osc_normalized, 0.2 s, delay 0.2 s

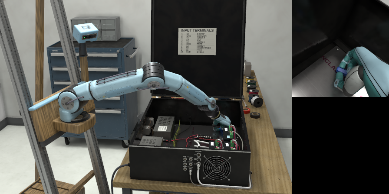R 864 398 736, -17 19 -97, 82 57 -3, 2, tips 17 34 106, 19 58 107, 6 44 63, -9 41 57, -22 41 52. Camera 1310 -1494 1633, -40 85 -34, 91 42 -3

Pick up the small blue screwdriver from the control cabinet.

[-0.085, -0.039, 0.006, -0.008, -0.013, 0.151, 1.00, 0.000, 0.000, 0.000, 0.000, 0.000, 0.000, 0.000, 0.000, 0.000, 0.002, 0.011, -0.005, 0.000, 0.000, 0.000]
